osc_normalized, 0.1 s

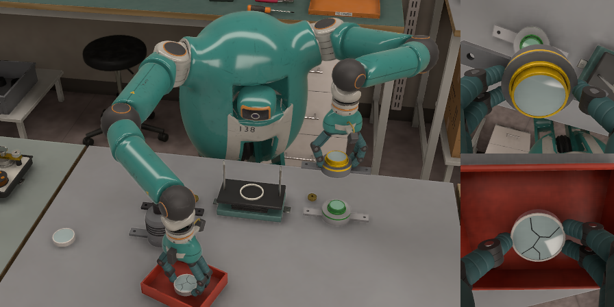R 613 -333 28, 0 1 -100, 69 72 0, 47, tips 0 -32 145, 12 32 147, -12 31 146. L 476 81 176, -1 -1 -100, -15 -99 1, 62, tips 0 42 145, 12 -38 147, -12 -36 147. Base. Camera 1516 -469 1051, -78 21 -59, 27 96 -2

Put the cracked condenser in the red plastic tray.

[-0.003, 0.001, -0.011, 0.000, 0.000, 0.000, 0.49, 0.000, 0.000, 0.000, 0.000, 0.000, 0.000, 0.000, 0.000, 0.000, 0.000, 0.000, 0.000, 0.000, 0.000, 0.000, 0.26, 0.000, 0.000, 0.000, 0.000, 0.000, 0.000, 0.000, 0.000, 0.000, 0.000, 0.000, 0.000]
